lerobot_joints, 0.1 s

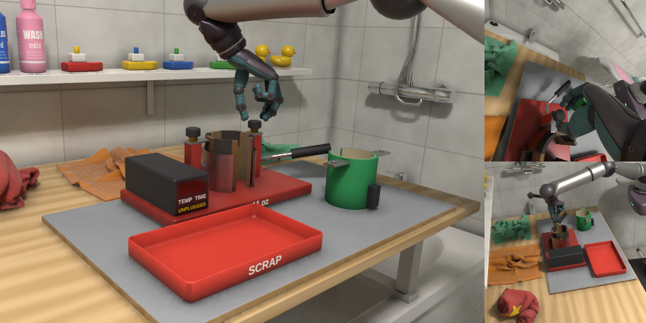R joints -32 68 -12 27 -16 111 132, 626 219 172, 0 0 -100, -33 -95 0, 27, tips 15 26 125, 24 68 125, 6 68 125, -10 40 66, -21 39 59. Torso joints 684. Camera -112 792 324, 78 -57 -26, -59 -81 4
{"j1.pos": -32.2, "j2.pos": 68.2, "j3.pos": -11.9, "j4.pos": 27.2, "j5.pos": -15.8, "j6.pos": 111.3, "j7.pos": 131.7, "grip.pos": 28, "thumb_x.pos": 15.0, "thumb_y.pos": 25.9, "thumb_z.pos": 124.7, "index_x.pos": 23.6, "index_y.pos": 68.1, "index_z.pos": 125.4, "middle_x.pos": 5.9, "middle_y.pos": 68.1, "middle_z.pos": 125.1, "ring_x.pos": -10.1, "ring_y.pos": 39.7, "ring_z.pos": 65.8, "little_x.pos": -21.1, "little_y.pos": 38.8, "little_z.pos": 59.3, "t1.pos": 684.4}

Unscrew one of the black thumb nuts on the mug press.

{"j1.pos": -32.3, "j2.pos": 68.8, "j3.pos": -11.8, "j4.pos": 28.1, "j5.pos": -15.5, "j6.pos": 109.9, "j7.pos": 132.5, "grip.pos": 25, "thumb_x.pos": 14.9, "thumb_y.pos": 28.7, "thumb_z.pos": 124.6, "index_x.pos": 23.6, "index_y.pos": 66.1, "index_z.pos": 125.5, "middle_x.pos": 5.9, "middle_y.pos": 66.1, "middle_z.pos": 125.1, "ring_x.pos": -10.2, "ring_y.pos": 40.0, "ring_z.pos": 66.2, "little_x.pos": -20.8, "little_y.pos": 38.8, "little_z.pos": 59.3, "t1.pos": 684.4}
